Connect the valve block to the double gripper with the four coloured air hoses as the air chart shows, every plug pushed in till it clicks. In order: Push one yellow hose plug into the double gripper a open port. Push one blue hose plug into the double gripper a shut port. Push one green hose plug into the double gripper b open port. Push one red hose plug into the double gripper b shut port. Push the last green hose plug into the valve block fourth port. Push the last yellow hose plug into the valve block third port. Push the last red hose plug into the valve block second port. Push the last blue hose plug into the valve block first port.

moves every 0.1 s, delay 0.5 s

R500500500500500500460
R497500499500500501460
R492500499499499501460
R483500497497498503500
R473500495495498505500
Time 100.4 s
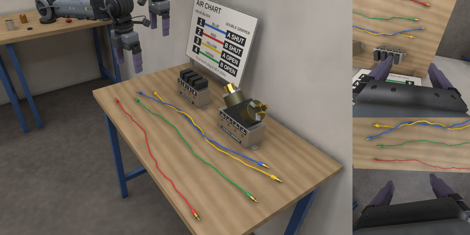C537 R459615475504600500571497430094e382573525 L482609550500600500446500584094e455570635

R463499493494498506500
R455500492493497508500
R451500491492496509460
R450499491492496508471
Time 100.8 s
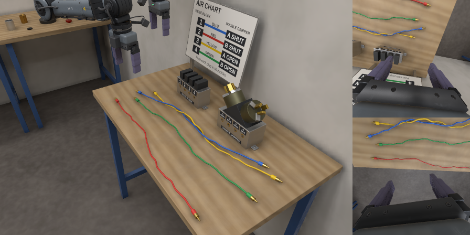C537 R456615475502600499572497431094e381574525 L482609550500600500446500584094e455570635

R450499491492496508500
R450499491491496508500
R451499491491497508500
R451499490491497508500
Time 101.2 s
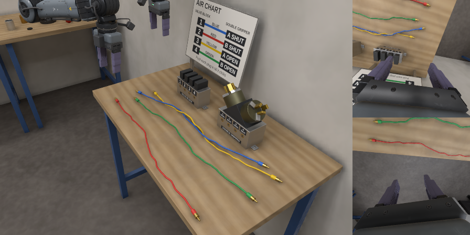C537 R439614471492599488575498434058e367575521 L482609550500600500446500584094e455570635

R455499491492496507500
R462498493493497506500
R472499495495498505500e475486494
R483499496497499503500e485491497
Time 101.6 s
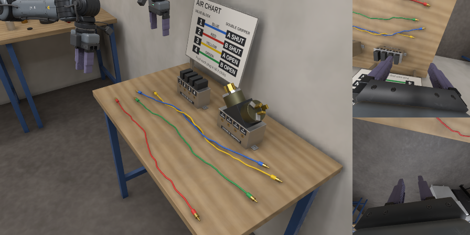C537 R416614467482595474579498439036e346573516 L482609550500600500446500584094e455570635

R491500498498500501500e492495498
hold
hold
hold
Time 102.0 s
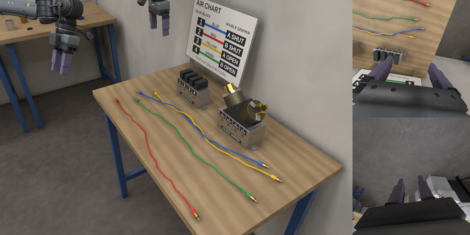C537 R398613463474589461582499443036e327565511 L482609550500600500446500584094e455570635

B500500502
B500500507
B500499515
B500498523
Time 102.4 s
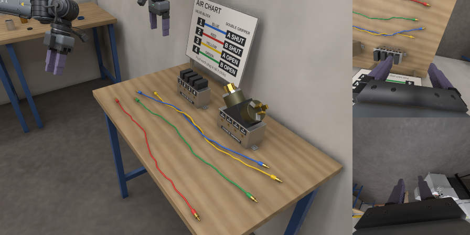C537 R394613463473587459583499444036e322562510 L482609550500600500446500584094e455570635

B499498529
B499498536
B499498543
B499498549
B499497554
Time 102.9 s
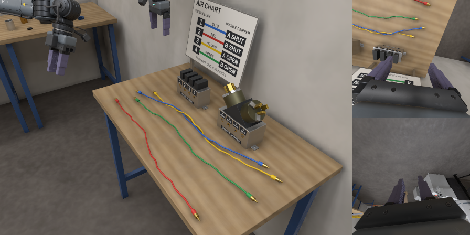C537 R397613462474587459584499446036e324563508 L483609551500600500444500583094e453570636

B499496560
B499496565
B500496569
B499496572
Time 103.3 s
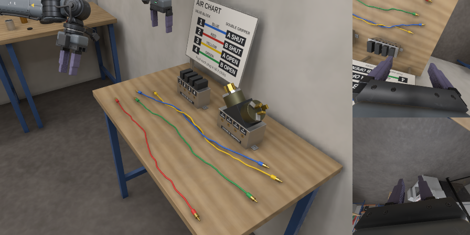C537 R409613462479587456589499455036e331563499 L484609560500600500435500576094e446570640

B499496576
B499496578
B499496580
B499496581
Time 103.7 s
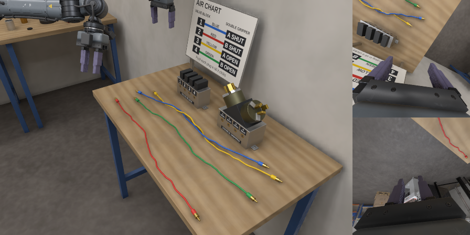C537 R429613463487587453596499472036e346563486 L485609573500600500422500563094e432570646

B499495581
B499495581
B499495581
B499496579
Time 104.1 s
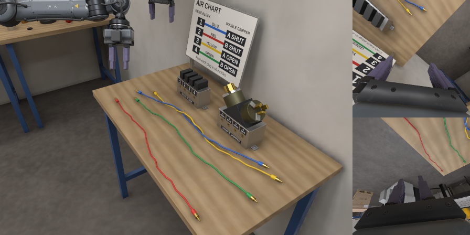C537 R454613471498587451600499495036e367563473 L483609591500600500410500543094e415570649

B499496576
B499496574
B499496570
B499496566
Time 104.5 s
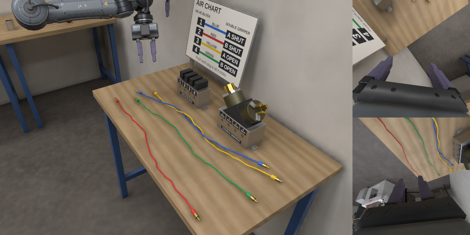C537 R477613485511587452598499520036e393563466 L475609608500600500402500519094e395570647

B499497561
B499497556
B499497551
B499498545
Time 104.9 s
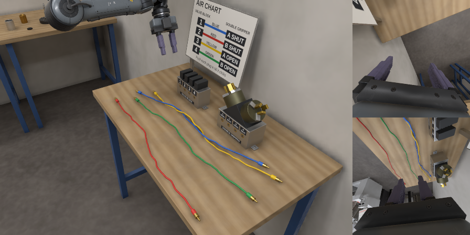C537 R496613504522587456590499543036e419563465 L464609623500600500400500495094e377570642

B499498538
B500498532
B500498525
B500499517
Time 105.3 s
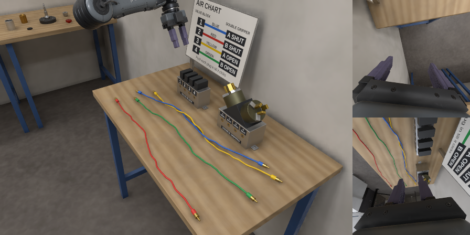C537 R507613522530587461580499560036e439563469 L453609633500600500403500476094e364570634

B500500510
hold
hold
hold
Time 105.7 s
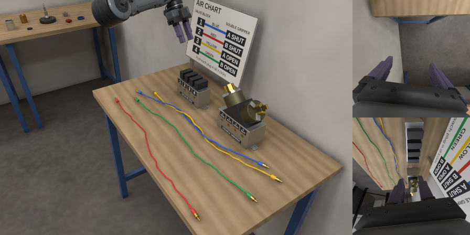C537 R513613534534587465572499569036e451563473 L445609638500600500407500464094e357570628

hold
hold
R502500498
R510502493499500499500
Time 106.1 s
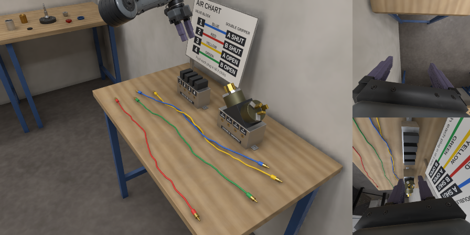C537 R514613538536587466570499572036e455563475 L443609639500600500408500461094e355570626

R523505484497499498500
R538506472496498498500
R549506460494498497500
R557506447493499497500
R565503433493499497500
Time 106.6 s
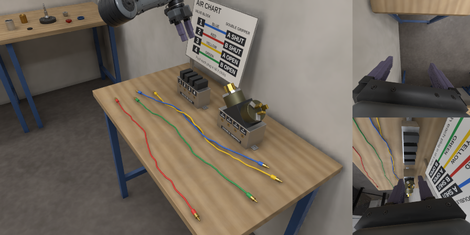C537 R514613537536587467570499572036e455563475 L443609639500600500408500461094e355570627

R565499421493498498500
R562495410493498499500e510487488
R555491400494499500500e512484486
R547487395e510484486
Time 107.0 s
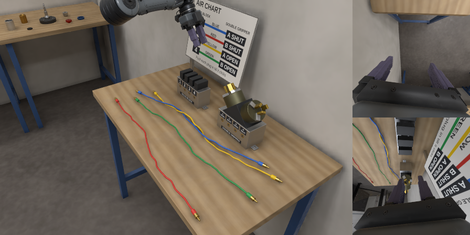C537 R530616526539584462568502573036e458560472 L443609639500600500408500461094e355570627

R535486397499500501500e508485487
R523485401e508485487
R513485408502500500500e506485488
R505486419504500499500e504486489
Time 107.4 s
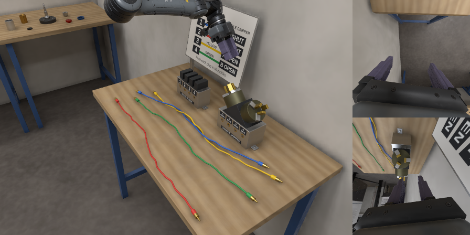C537 R559616492542578454567508574036e461556469 L443609639500600500408500461094e355570626

R499489432505499498500e503487490
R495491446505499498500e502490492
R494493459504500498500
R495495472503500498500
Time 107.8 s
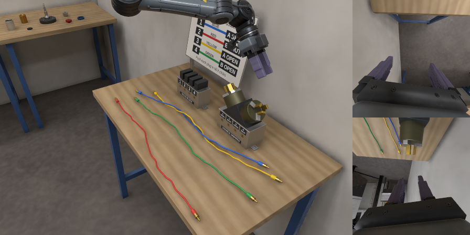C537 R576610447541577451567511574036e466550463 L443609639500600500408500461094e355571626

R496497484502500498500
R498499492
hold
hold
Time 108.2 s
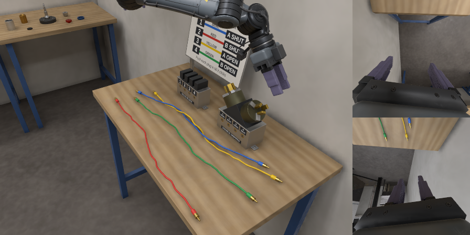C537 R577605416543579457566504575036e468544459 L443609639500600500408500461094e355570626

hold
hold
R500501500 L500501500
R500505500e500506501 L500504500e500504500
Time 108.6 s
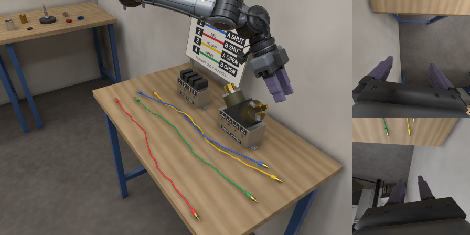C537 R575604408545580460566500575036e468542458 L443609639500600500408500461094e355570626

R500509500e500511501 L500509500e500509500
R500513501e500514500 L500513500e500514500
R501515500e500517500 L500516500e500517500
R500520500e500520500 L500520500e500519500
R500524500e501521501 L500524500e499520500
R500526500e501521501 L500526500e499520500
